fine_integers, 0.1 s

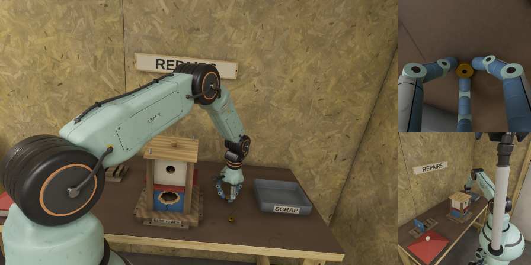R 456 -376 15, 0 0 -100, 99 10 0, 25, tips 0 -21 146, 18 10 146, -17 10 146. Base. Camera -339 -224 610, 93 -1 -37, 3 -100 9
45630,-37627,1452,-21008,-23339,46,2486,0,-2078,14637,1778,1021,14625,-1721,1021,14629,0,0,0

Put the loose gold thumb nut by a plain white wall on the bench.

45635,-37631,1412,-21002,-23342,45,3724,0,-2716,14641,2338,1321,14626,-2381,1375,14636,6,-1,0
